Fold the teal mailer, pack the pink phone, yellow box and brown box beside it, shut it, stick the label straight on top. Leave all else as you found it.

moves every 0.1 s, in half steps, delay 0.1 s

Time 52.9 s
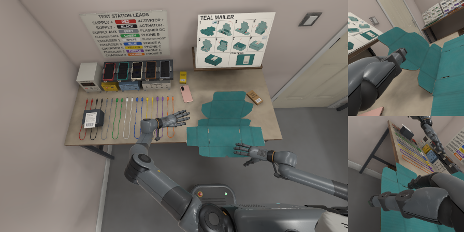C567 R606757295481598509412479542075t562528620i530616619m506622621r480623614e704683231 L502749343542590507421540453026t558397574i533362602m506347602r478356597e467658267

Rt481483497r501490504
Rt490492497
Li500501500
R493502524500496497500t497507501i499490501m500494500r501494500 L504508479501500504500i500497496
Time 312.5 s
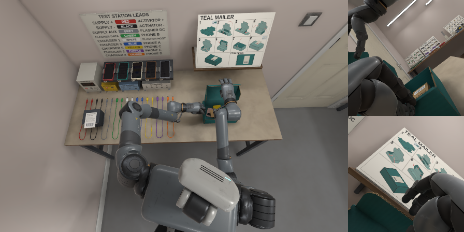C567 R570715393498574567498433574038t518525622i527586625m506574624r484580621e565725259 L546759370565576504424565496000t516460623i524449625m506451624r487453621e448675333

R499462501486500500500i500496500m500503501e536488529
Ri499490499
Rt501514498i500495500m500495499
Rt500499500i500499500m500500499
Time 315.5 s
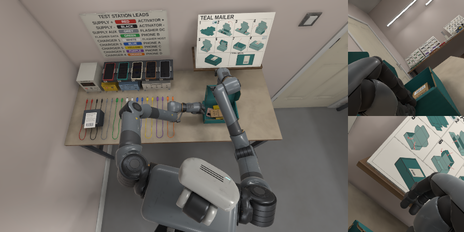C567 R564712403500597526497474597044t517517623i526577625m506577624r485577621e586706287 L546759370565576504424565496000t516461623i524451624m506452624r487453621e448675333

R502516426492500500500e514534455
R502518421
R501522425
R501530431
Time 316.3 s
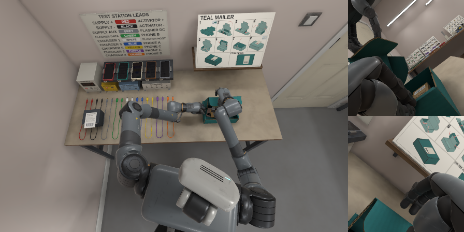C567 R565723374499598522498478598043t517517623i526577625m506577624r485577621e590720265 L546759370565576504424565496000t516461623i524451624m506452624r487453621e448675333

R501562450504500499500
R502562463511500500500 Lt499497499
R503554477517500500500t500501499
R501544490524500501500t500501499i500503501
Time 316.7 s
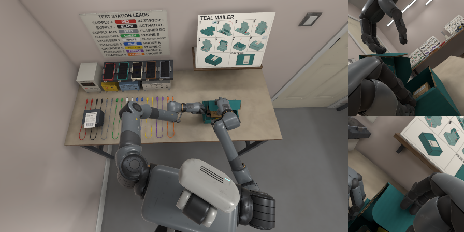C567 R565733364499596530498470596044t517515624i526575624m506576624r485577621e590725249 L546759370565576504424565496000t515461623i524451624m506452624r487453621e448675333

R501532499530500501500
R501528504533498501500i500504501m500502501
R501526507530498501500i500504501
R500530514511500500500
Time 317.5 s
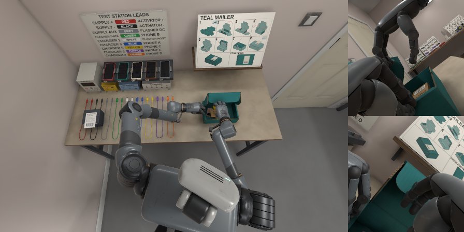C567 R565744367499590544497456590045t517516623i526579625m506577625r485577621e585727237 L546759370565576504424565496000t515461623i524451624m506452624r487453621e448675333

R500504508
Ri500498500
hold
hold
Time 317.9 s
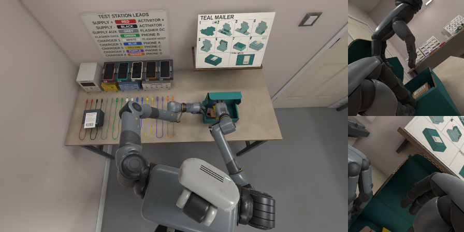C567 R565745369500592538498462592045t517517623i526577625m506577625r485577621e587726243 L546759370565576504424565496000t515461623i524451624m506452624r487453621e448675333

hold
hold
R500500500
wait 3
R501490467499498501500
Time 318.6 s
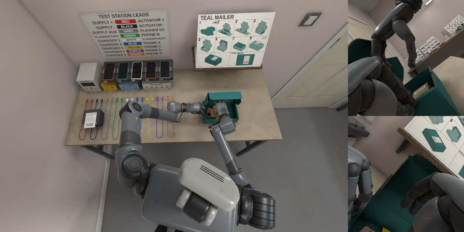C567 R565745369500592538498462592044t517516623i526577625m506577625r485577621e587726243 L546759370565576504424565496000t515461623i524451624m506452624r487453621e448675333

R501476439e519498449
R501458445497500500500
R501438467493500499500
R500416489490500499500
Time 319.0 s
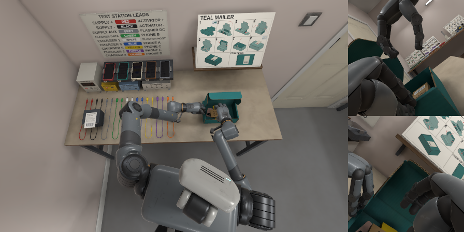C567 R565738359499593537498463593044t517516623i526577625m506578625r485577621e589726236 L546759370565576504424565496000t515461623i524451624m506452624r487453621e448675333

R499402504486500500500
R499402521483500500500
R500412540479500499500 Lt500497499
R501438562479500499500
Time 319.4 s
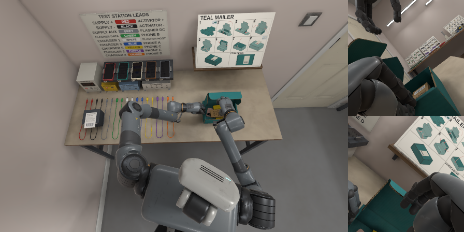C567 R565718360499596527497473596044t517516623i526577625m506578625r485577621e593724248 L546759370565576504424565496000t515461623i524451624m506451624r487453621e448675333

R499466581482500499500
R499486586486500500500
R501498585489500500500
R501516574494502500500
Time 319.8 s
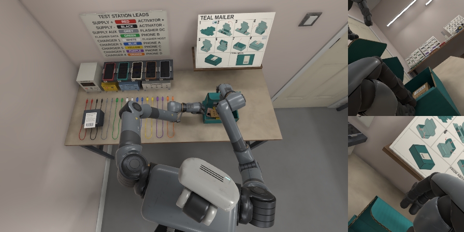C567 R565712376500599514496486599044t517516623i526577625m506578625r485577621e592715272 L546759370565576504424565496000t515461623i524451624m506451624r487453621e448675333

R501530559497502500500
R502536535497500500500
R503534508
R501534482500500500500
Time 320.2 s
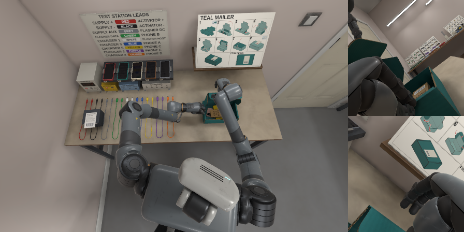C567 R564717386500600510497490599044t517516623i526577625m506578625r485577621e590710281 L546759370565576504424565496000t515461623i524451624m506451624r487453621e448675333

R502534463497500500500
R501534456494500500500
R502538455t500500501
R502542458
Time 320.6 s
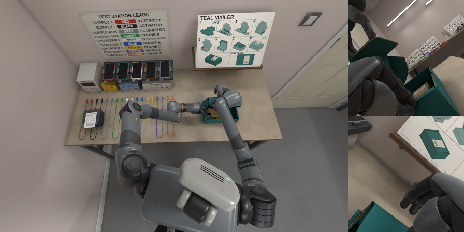C567 R565724378500600508497492600044t516517623i526577625m506578625r485577621e590714274 L546759370565576504424565496000t515461623i524451624m506451624r487453621e448675333

R501546462
R503550466
R503550472500500500500t501499500
R501546479511500500500m500499500
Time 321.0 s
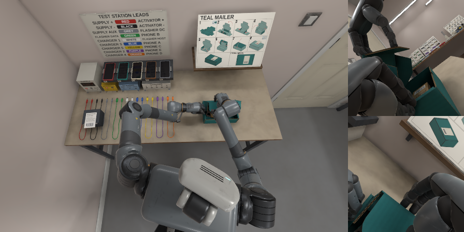C567 R565734370500600508497492600045t517516624i526577625m506578625r485577621e591720264 L546759370565576504424565496000t515461623i524451624m506451624r487453621e448675333

R500538486521500501500
R500524492516500501500
Rt500503500
R501506504t500503499
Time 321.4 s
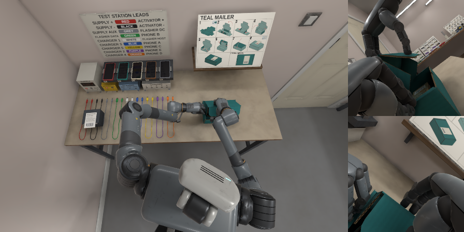C567 R565739367499598518497482598047t517514624i526578625m506577625r485577621e591723254 L546759370565576504424565496000t515461623i524451624m506451624r487453621e448675333

R501506504500500500500t500504499i500499499
Ri500498499
hold
R501504504500500500500t501504500i500498500m500499499
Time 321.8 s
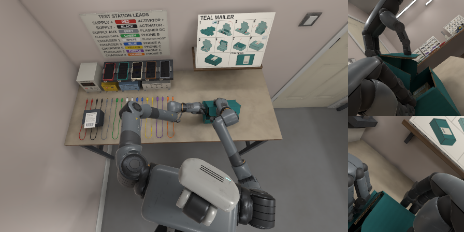C567 R565739367500598518497482598046t517515623i526577624m506577625r485577621e591723253 L546759370565576504424565496000t515461623i524451625m506451624r487453621e448675333

R500516506506500500500t501504500
R500530506511500500500
R500538503516500501500t501505500
R501538499518500501500
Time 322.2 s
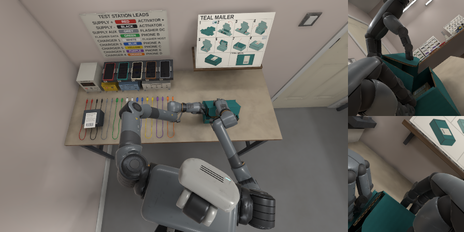C567 R565743368500597524497476597045t517515623i526577624m506577624r485577621e590724251 L546759370565576504424565496000t515461623i524451625m506451624r487453621e448675333

R503536491524500501500i500499501m500500501
R501534482530500501500
R500534477531500500500
R501532479527498501500
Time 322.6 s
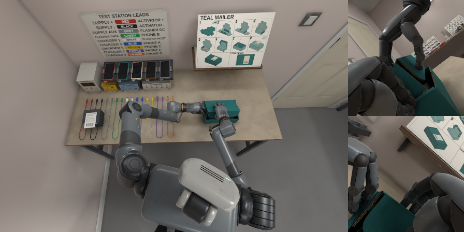C567 R565749365499591542498458591045t517517624i526578625m506578625r485577621e587727239 L546759370565576504424565496000t515461623i524450625m506451624r487453621e448675333

R500522486516498501500
R500508497506500500500i500496499
R500502503m500497499
Ri500496499
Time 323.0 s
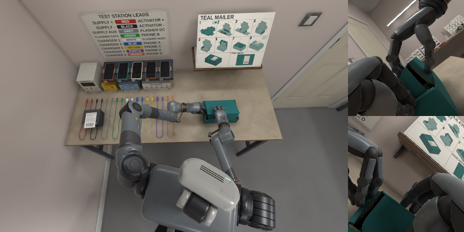C567 R565752363499586551497449586045t517517624i526578625m506578625r485577621e581728231 L546759370565576504424565496000t515461623i524450625m506451624r487453621e448675333

R501504501t500501500i500499500m500500499r500503500
R506502497492500500500t500494500i501506500m500508500r499508500
R508502491480500500500t500490500i501509500m500511500r499509500
R507504490477500500500i501509500
R504506490479500499500i501506500m500503500
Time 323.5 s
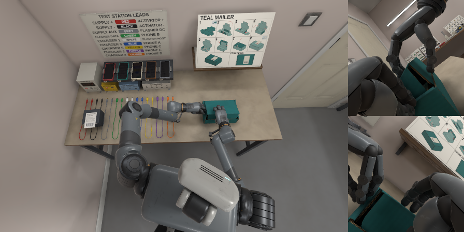C567 R566752362499589545497455589056t517512624i527583625m506584625r484584621e585727232 L546759370565576504424565496000t515461623i524450625m506451624r487453621e448675333

R503510489479500499500e527492515
R503516486479500499500m500498500e524494512
R503518486484500499500m500497500e513496504 Lt500497500
R501520487489500500500i500498500m500496500 Li500502499
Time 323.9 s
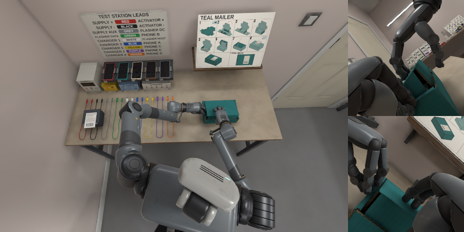C567 R566754359499595531497469595067t517507624i528590625m506590625r484587621e591726235 L546759370565576504424565496000t515461623i524450625m506451624r487453621e448675333

R501522490i500497500m500495500
R501522493494500500500 Lt500497499
R501522493m500495500
R501520496497500500500
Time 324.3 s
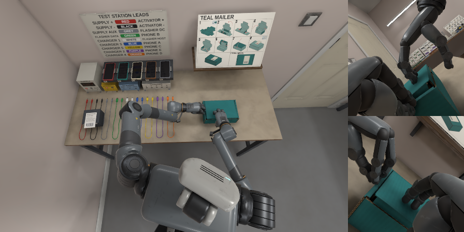C567 R567759356499597525497475597065t517506624i527588625m506588625r484587621e591726235 L546759370565576504424565496000t515461623i524451624m506451624r487453621e448675333

R500514497
R500506500
hold
hold
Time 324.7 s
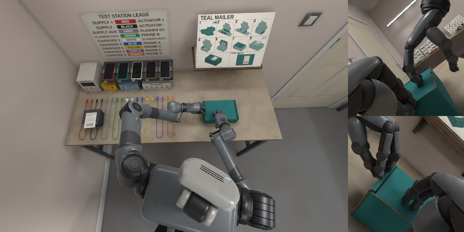C567 R567761355499597525497475597064t517506624i527587625m506586625r484587621e591726234 L546759370565576504424565496000t515461623i524451624m506451624r487453621e448675333

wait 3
Rm500498499
Rm500499499
hold
hold
Rm500500501
hold
Rm500501501
hold
hold
Rm500502500
hold
Li500501500
hold
Rm500501500
Lt500498499
R501496501 L500500500i500501499m500500499r500499500
R501476501 L496480499t499505500i501492501m500493500r499492501
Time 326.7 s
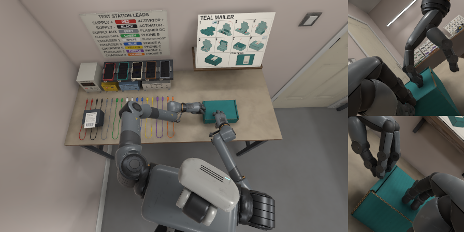C567 R567761355499597524497476597065t517506624i527587625m506587624r484587621e591726234 L546759370565576504424565496000t515460623i524449625m506451625r487453621e448675333

R503456500 L489458497t499515501i501484502m500485501r498481501
R508440494m500499500 L473444496t500519501i502477501m500482501r498478500
R520432491 L455442486i502481499m500485500
R537426491 L436438477i501487498m500489500r499491499
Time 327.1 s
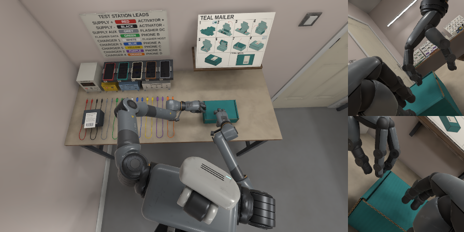C567 R568753355499597524497476597065t517506624i527587625m506588624r484587621e593725234 L543751369564576504424564495019t515473624i525438628m506438625r486436622e442669333

R554426491 L422440471t501502500i501495499m500494500e425436477
R558428492 L415446470i500499499e429434470
R558428495 L411450468
R554432499500498500500 L409454470497498500500
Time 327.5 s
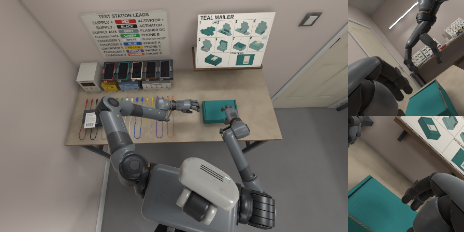C567 R578737353499597524497476597064t517506624i527587625m506587624r484587621e601722235 L527738364564576505424564495037t516480624i526427625m506427625r485427621e426656328

R551436505501494501500 L406460470497492500500t501500500
R552438509503488500500 L406462473499488499500
R555438515504484501500 L408462471499482499500
R555440518506478503500 L408464471500476500500
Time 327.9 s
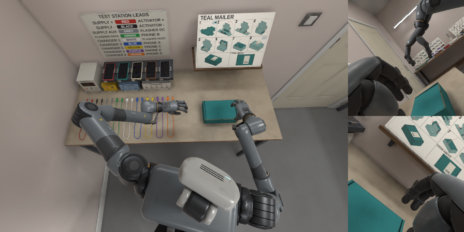C567 R590723354498597525492475596064t517506624i527587625m506587624r484587621e610716238 L507729358564576508424565491036t516480624i526427624m506427625r485427621e410646315

R557442522506474503500 L405468471500472500500
R558444526507470504500 L405468474500470497500
R554446531507466504500e537460536 L409470475500468497500
R548450533509464506500 L414474477499468499500
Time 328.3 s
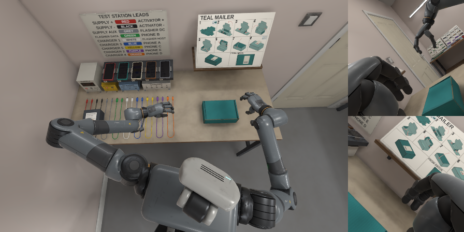C567 R601711359490595528475470592064t517506624i527587625m506587624r484587621e621707242 L487721352562576522428565476036t517480624i526427624m506427625r485427621e397639293

R541456535509464506500 L419478480499470499500
R540460536509464506500 L425480482501472499500
R534464536509464506500 L429482484501474499500
R530468538510464504500 L431484485500476500500
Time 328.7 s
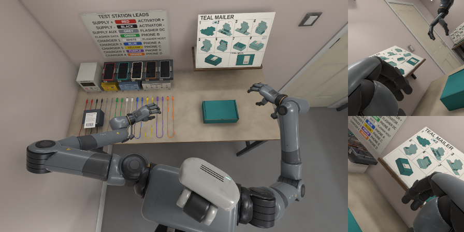C567 R610702367478593530452463580064t517506624i527587625m506587624r484587621e626698253 L470716348556575536436566460036t517480624i526427624m506427625r485427621e393633272

R527468538509464503500 L432484484500478500500
R524470538507466504500 L435484484500480497500
R519474535507468504500 L433484485500480497500
R514478531507472504500 L426484484501480499500
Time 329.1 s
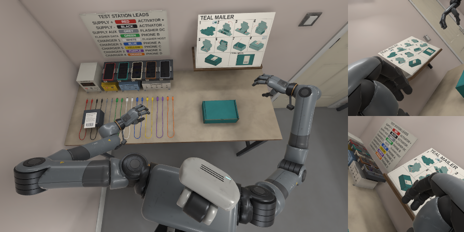C567 R616695375467590528434457561064t517506624i527587625m506587624r484587621e625689269 L455712345549574545445567450036t517480624i526427624m506427625r485427621e394629257

R509484523506480503500 L419482482501480499500
R504492510503490500500 L409482481501478499500e522464469
L402480480501476499500e525456480
L402478477501474499500e527458487
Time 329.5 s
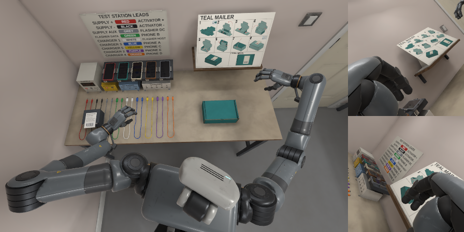C567 R617691380460588526426453548064t517506624i527587625m506587624r484587621e623681280 L437708342542574553454568443036t517480624i526427624m506427625r485427621e399623248

L402480480500474500500e525460494
L401480481500474500500e523462508
L399480483503474500500e520468514
L399482483503474500500e514476517
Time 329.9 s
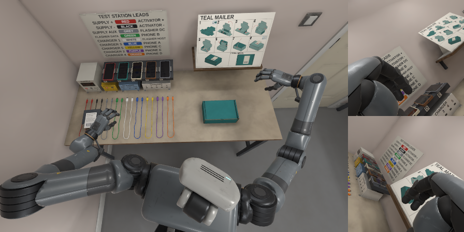C567 R617691380461588526426453548064t517506624i527587625m506587624r484587621e623681280 L415704337532573560466568435036t517480624i526427624m506427625r485427621e404614247

L398482484503474500500e510480521
L399484483501474499500e507486518
L399484483501474499500e504490521
R500500500 L398484484501472501500e500494520
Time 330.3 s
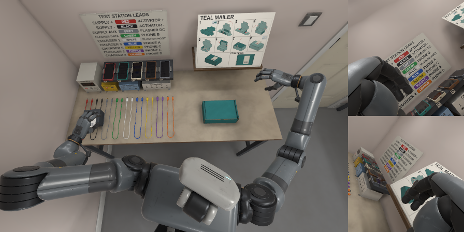C567 R617691380461588526426453548064t517506624i527587625m506587624r484587621e623681280 L393700334520572566480569431036t517480624i526427624m506427625r485427621e407609251

L399486485501472501500
L398488487501472501500
L395488487503472500500
L397490488503472500500
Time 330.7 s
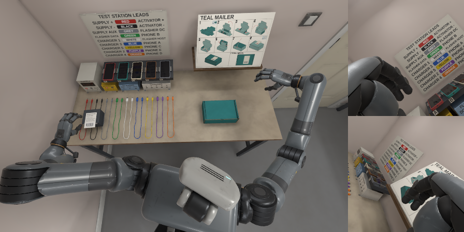C567 R617691380461588526426453548064t517506624i527587625m506587624r484587621e623681280 L370696331506571570494570429036t517480624i526427624m506427625r485427621e406609254

L411492491501476501500
L450496493500486500500
hold
L500498500
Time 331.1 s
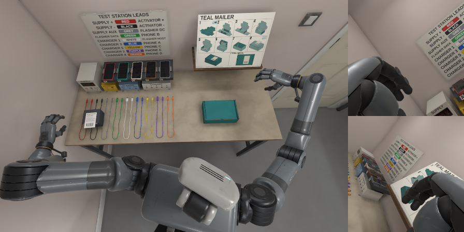C567 R617691380461588526426453548064t517506624i527587625m506587624r484587621e623681280 L352695328495571571505571430036t517480624i526427624m506427625r485427621e404612255

hold
hold
hold
R499498499
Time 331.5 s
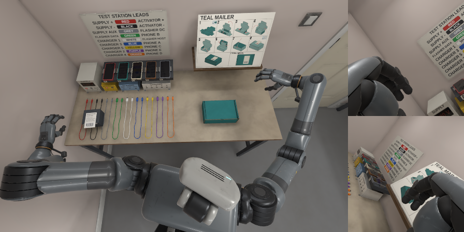C567 R618691380461588526426453548064t517506624i527587625m506587624r484587621e623681280 L352694328495571571506571430036t517480624i526427624m506427625r485427621e404612255

R499498499
hold
hold
Rt501501500i500501500
Rt522512501i501511499m500507501r500502500
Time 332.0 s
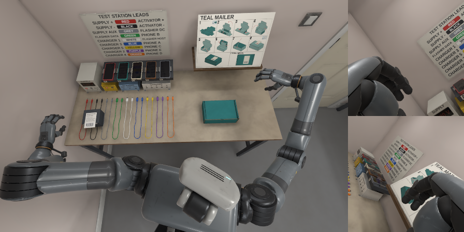C567 R617691380461588526426453548064t517506624i527587625m506587624r484587621e623681280 L352695328495571571506571430036t517480624i526427624m506427625r485427621e404612255

Rt547536492i503525494m500521502r499512499
Rt553559474i505543481m500543494r497532495
Rt530573458i504540477m500555477r495549481
Rt493565458i503527480m500536482r496542478
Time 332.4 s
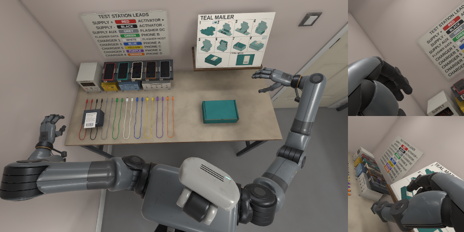C567 R617691380461588526426453548055t572550609i531623614m506621624r482610619e623681280 L352695329495571571506571430036t517480624i526427624m506427625r485427621e404612255

Rt481540474
Rt490512492i500503498m500507494r500504496
Rt497497504i498486513m500492506r500496503
Rt496482511i495455528m500450519r504464519
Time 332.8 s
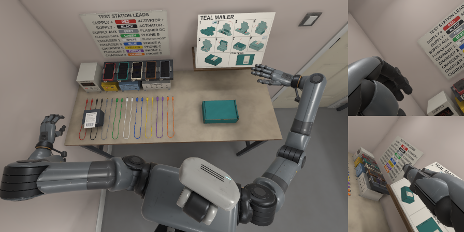C567 R617691380461588526426453548029t562600576i533640600m506649606r479641601e623681280 L352695328495571571506571430036t517480624i526427624m506427625r485427621e404612255

Rt485470512i492424525m500407499r507419507
Rt473460505i493425510m500414464r507411473
Rt467460495m500450451r504440449
Rt478475494
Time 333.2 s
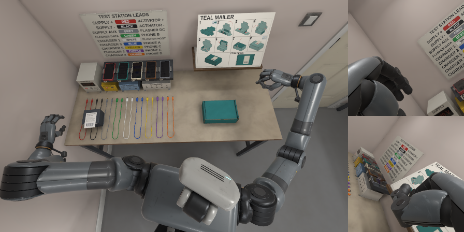C567 R617691380461588526426453548000t542565588i525560627m506550595r487549596e623681280 L352695328495571571506571430036t517480624i526427624m506427625r485427621e404612255

Ri500495499
Rt491495495i500505502m500499497r500499495
R499502499 L500502500
R499508499t491495497e500508500 L500508500e500508497
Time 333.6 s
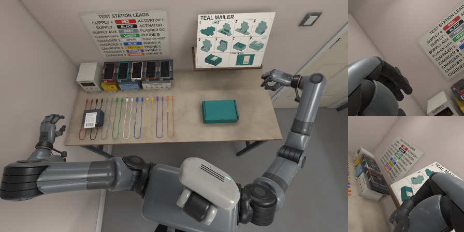C567 R617691380461588526426453548000t535548586i523539620m506544576r487540568e623681280 L352695328495571571506571430036t517480624i526427624m506427625r485427621e404612255

R500518500t492496496r500500499e500518500 L500518500e500518497
R500528500t492496496e500530500 L500528500e501528499
R500538500t492496495i501509504e500538500 L500538500e501536501
R500548500t492496496i501509504e500544500 L500548500e497544503
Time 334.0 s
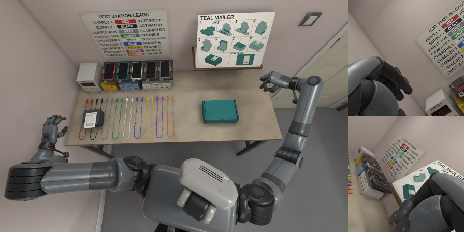C567 R617696379461588526426453548000t534545586i523541621m506544575r487540567e623685280 L352700328495571571506571430036t517480624i526427624m506427625r485427621e404615255

R500550500t496499497i500504501e500544500 L500548500e497544503
R500546500t497499498i500501500e500542500 L500546500e499544501
R500542500t497500498e500542500 L500544500e500542500
R501540499i500498500e500542500 L500542500e500542500
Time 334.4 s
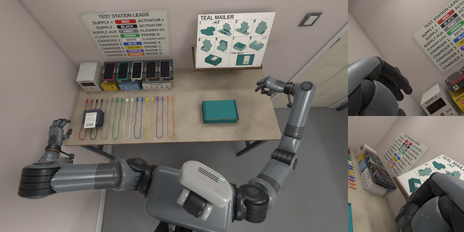C567 R617706380461588526426453548000t526543581i524547623m506544575r487540567e623694279 L352710329495570571506571430036t517480624i526427624m506427625r485427621e403625255

R501542499t499501499e500542500 L501540499e500540500
R500540500e500540500 L501540499e501540499
R500540500t499501499i500501500e500540500 L500540500e500540500
R500538500e500540500 L500540500e500540500
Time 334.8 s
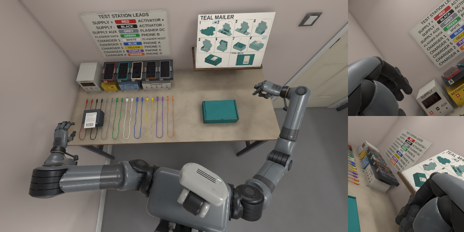C567 R617715379461588526426453548000t524543581i523547624m506544575r487540567e623703279 L352719329495571571505571430036t517480624i526427624m506427625r485427621e403634255

R500540500e500540500 L500540500e500540500
R500538500e500540500 L500538500e501540499
R500542500e500542500 L500540500e500540500
R500542500e500542500 L500542500e500542500
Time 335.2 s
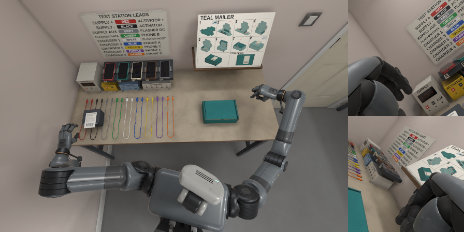C567 R617724379461588526426453548000t523543581i523547624m506544575r487540567e623712279 L352728329495571571506571430036t517480624i526427624m506427625r485427621e403643255

R500540500e500542500 L499540499e501540499
R500540500e500542500 L500542500e500542500
R500542500e500542500 L500542500e500540500
R500542500e500540500 L500540500e500540500
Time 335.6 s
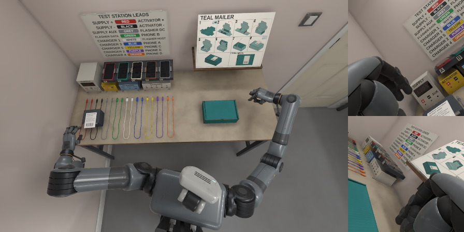C567 R617733380461588526426453548000t523543581i523547624m506544575r487540567e623721280 L352737329495571571506571430036t517480624i526427624m506427625r485427621e403652255

R500538500e500538500 L500536500e501538499
R501530499e501536501 L500530500e504534496
R501518499e501528501 L501520499e506526494
R500508500
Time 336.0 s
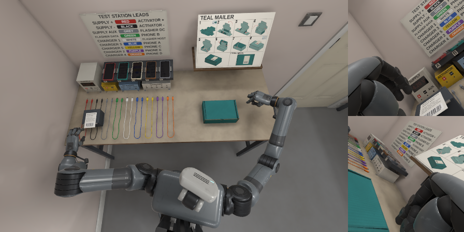C567 R617741379461588526426453548000t523543581i523547624m506544575r487540567e623729280 L352744329495571571506571430036t517480624i526427624m506427625r485427621e403660255

L500502500
hold
hold
hold
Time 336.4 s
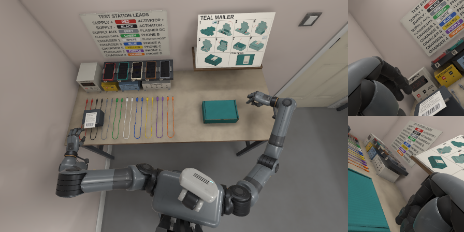C567 R617741379461588526426453548000t523543581i523547624m506544575r487540567e623731280 L352745329495571571506571430036t517480624i526427624m506427625r485427621e404662255

L504532510514500503500
L507564521527500504500
L505574532528500503500
L503564540525500503500
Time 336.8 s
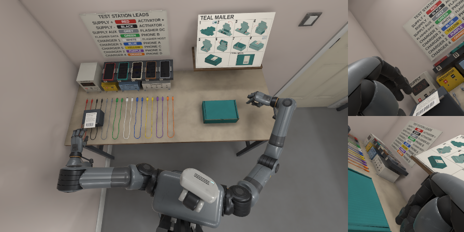C567 R617741379461588526426453548000t523543581i523547624m506544575r487540567e623731280 L353753332494561579504579439036t517480624i526427624m506427625r485427621e399668259

R500500500 L503542540518500501500
L503522540511500500500
L500508540506498500500
L498504540503498500500
